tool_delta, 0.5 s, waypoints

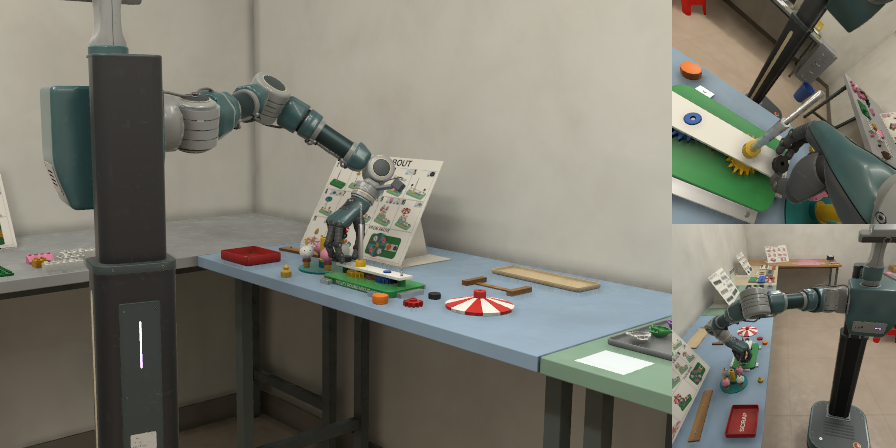R 28 367 1923, 1 100 0, -82 1 -57, 29, tips 15 25 124, 25 70 126, 6 70 125, -10 42 57, -22 41 51. Base. Camera 424, 0 15 99, 100 0 0

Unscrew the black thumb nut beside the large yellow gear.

R501501499500499596501t500499500i499500500m500500500r500498508l501498506 B500500500
